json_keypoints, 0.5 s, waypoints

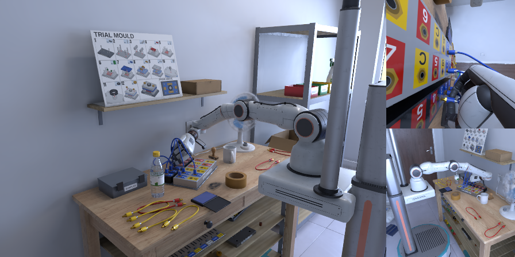R 766 84 63, 40 68 -62, -81 58 11, 0, tips 22 52 153, 26 80 156, 9 64 89, -14 61 80, -31 59 72. Base. Camera -311 1085 641, 65 -71 -25, -74 -67 0
{"arm": {"points": [717.9, 3.0, 136.6, 774.3, 78.4, 61.6, 758.1, 90.0, 63.8], "thumb": [22.0, 51.8, 152.8], "index": [25.8, 80.5, 156.1], "middle": [9.0, 64.2, 88.8], "ring": [-14.2, 60.8, 79.6], "little": [-31.1, 59.3, 72.0]}, "base": [0.0, 0.0, 0.000]}

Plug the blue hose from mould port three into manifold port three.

{"arm": {"points": [716.2, -2.8, 130.5, 772.6, 72.4, 55.4, 756.5, 84.0, 57.5], "thumb": [29.2, 79.9, 137.0], "index": [32.5, 52.3, 137.1], "middle": [9.0, 63.9, 89.2], "ring": [-14.5, 60.4, 79.8], "little": [-30.4, 58.9, 72.4]}}
